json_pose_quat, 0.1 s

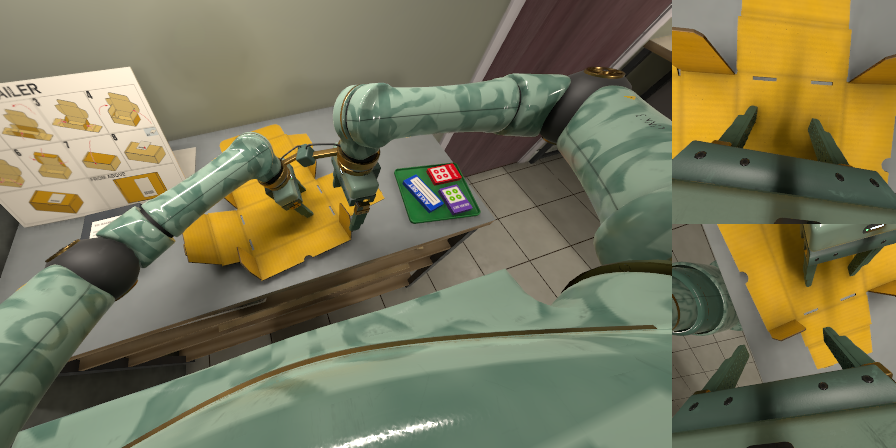R 396 -121 123, 0 10 -99, 100 1 0, 104. L 500 -42 18, 0 -38 -92, -100 0 0, 72. Base. Camera 138 -19 546, 45 -14 -88, -30 -96 0
{"right": {"position": [0.396, -0.121, 0.123], "rotation": [0.036, -0.704, -0.708, -0.038], "gripper": 0.104}, "left": {"position": [0.500, -0.042, 0.018], "rotation": [0.137, 0.695, -0.692, 0.138], "gripper": 0.072}, "base": [0.000, 0.000, 0.000]}

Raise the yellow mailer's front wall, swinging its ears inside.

{"right": {"position": [0.400, -0.115, 0.109]}, "left": {"position": [0.503, -0.044, 0.008], "rotation": [0.146, 0.662, -0.724, 0.127]}}
